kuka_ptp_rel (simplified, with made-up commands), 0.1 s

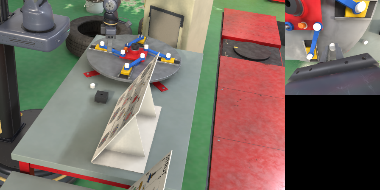R joints -1 38 110 -1 32 -17, 415 3 121, 0 -1 -100, 31 -95 1, 20. Torso joints 584. Base. Camera 840 -1650 1011, -12 82 -56, 97 21 9

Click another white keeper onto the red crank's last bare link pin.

PTP_REL {A1 -3.54, A2 0.78, A3 -2.36, A4 0.05, A5 1.68, A6 3.20}
GRIP(0.0)
